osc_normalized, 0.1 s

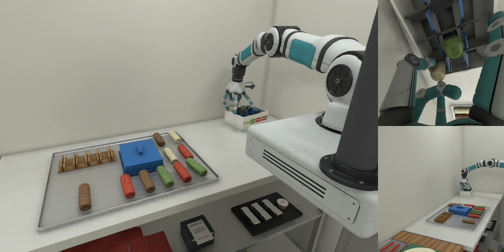R 798 -196 971, 9 3 -100, -41 91 -1, 106, tips 0 -33 146, 111 -36 130, 69 95 129, -19 26 147, 20 6 93. Base. Camera -226 537 1375, 84 -38 -39, -41 -91 0

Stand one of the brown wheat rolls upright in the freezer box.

[-0.001, 0.003, 0.048, 0.000, 0.000, 0.000, -0.34, 0.000, 0.000, 0.000, 0.000, 0.000, 0.000, 0.000, 0.000, 0.000, 0.000, 0.000, 0.000, 0.000, 0.000, 0.000, 0.000, 0.000, 0.000]
